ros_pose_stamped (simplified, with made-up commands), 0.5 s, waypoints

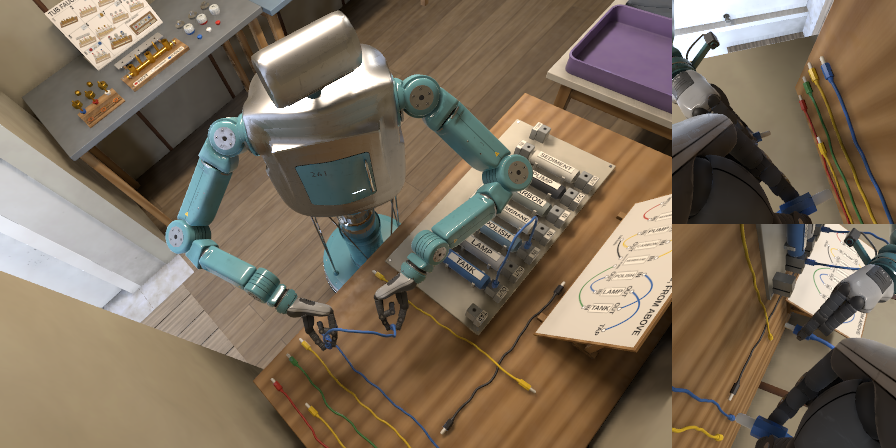R 545 -85 167, 84 15 -51, -18 98 0, 4, tips 16 33 124, 17 58 125, 7 45 63. L 518 80 150, 83 -10 -54, 11 99 -2, 4, tips 15 -33 124, 16 -58 126, 7 -45 63. Base. Camera 756 113 1147, -48 -13 -87, 9 98 -20
right_pose: {position: {x: 0.5454, y: -0.0852, z: 0.1669}, orientation: {x: -0.080, y: 0.866, z: 0.044, w: 0.491}}
right_gripper: {position: 0.0036}
right_thumb: {thumb_x: 0.0161, thumb_y: 0.0330, thumb_z: 0.1240}
right_index: {index_x: 0.0169, index_y: 0.0581, index_z: 0.1254}
right_middle: {middle_x: 0.0067, middle_y: 0.0451, middle_z: 0.0625}
left_pose: {position: {x: 0.5182, y: 0.0798, z: 0.1500}, orientation: {x: 0.042, y: 0.877, z: -0.036, w: 0.477}}
left_gripper: {position: 0.0036}
left_thumb: {thumb_x: 0.0152, thumb_y: -0.0329, thumb_z: 0.1244}
left_index: {index_x: 0.0160, index_y: -0.0579, index_z: 0.1256}
left_middle: {middle_x: 0.0069, middle_y: -0.0451, middle_z: 0.0630}
base: {forward: 0.0000, left: 0.0000, turn_left: 0.000}

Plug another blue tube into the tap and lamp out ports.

right_pose: {position: {x: 0.5477, y: -0.0846, z: 0.1625}, orientation: {x: -0.078, y: 0.865, z: 0.043, w: 0.494}}
right_gripper: {position: 0.0000}
right_thumb: {thumb_x: 0.0178, thumb_y: 0.0490, thumb_z: 0.1189}
right_index: {index_x: 0.0189, index_y: 0.0421, index_z: 0.1191}
right_middle: {middle_x: 0.0066, middle_y: 0.0451, middle_z: 0.0633}
left_pose: {position: {x: 0.5113, y: 0.0829, z: 0.1618}, orientation: {x: 0.074, y: 0.865, z: -0.044, w: 0.495}}
left_gripper: {position: 0.0000}
left_thumb: {thumb_x: 0.0173, thumb_y: -0.0499, thumb_z: 0.1187}
left_index: {index_x: 0.0186, index_y: -0.0419, index_z: 0.1189}
left_middle: {middle_x: 0.0069, middle_y: -0.0452, middle_z: 0.0630}
base: {forward: 0.0002, left: 0.0000, turn_left: 0.000}
